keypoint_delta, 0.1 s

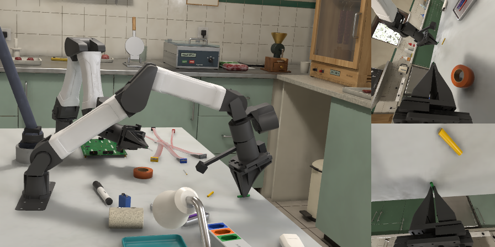R 183 464 1271, 34 93 13, -42 3 91, 5. L -95 387 1396, 88 16 -46, -24 96 -13, 2. Camera 1277, 1 22 98, 100 -6 0

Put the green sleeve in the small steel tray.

R501497500496501504500501496 L500500500501496501499505500
